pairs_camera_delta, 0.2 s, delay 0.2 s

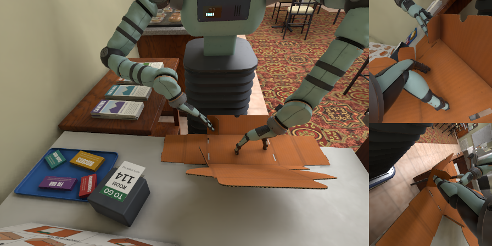R 19 24 729, -9 89 44, 100 9 3, 24, tips 46 87 62, 22 120 81, 3 126 89. L 236 92 684, 3 76 65, 100 -8 4, 81, tips 14 10 103, 18 -89 104, 3 -92 105. Base. Camera 1324, -6 -75 -66

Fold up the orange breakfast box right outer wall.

R: position x=-40 y=-4 z=+22 rotation rx=+5.1 ry=+11.1 rz=+6.8 grip=+1 thumb thumb_x=+1 thumb_y=+0 thumb_z=+0 index index_x=+0 index_y=+0 index_z=+0 middle middle_x=+0 middle_y=+1 middle_z=-1 | L: position x=+1 y=+6 z=+8 rotation rx=+0.2 ry=+0.5 rz=+0.6 grip=-8 thumb thumb_x=-6 thumb_y=-5 thumb_z=+0 index index_x=+1 index_y=+0 index_z=+0 middle middle_x=+3 middle_y=+11 middle_z=+2
